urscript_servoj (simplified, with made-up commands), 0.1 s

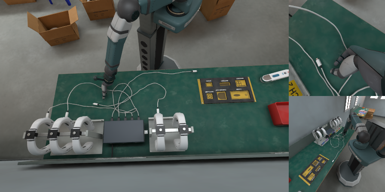R joints 105 71 83 -2 124, -92 -638 22, 31 -78 -55, -60 29 -74, 6, tips 15 32 124, 15 62 125, 6 43 74. Torso joints 716. Base. Camera 361 -732 989, -21 25 -94, 82 57 -3
servoj([1.8335, 1.2410, 1.4566, -0.0365, 2.1720])
rq_move(239)
set_thumb([0.015, 0.032, 0.124])
set_index([0.015, 0.062, 0.125])
set_middle([0.006, 0.043, 0.074])
set_torso([0.716])
set_base([0.000, 0.000, 0.0000])

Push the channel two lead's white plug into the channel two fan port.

rq_move(238)
set_thumb([0.015, 0.031, 0.124])
set_index([0.015, 0.062, 0.126])
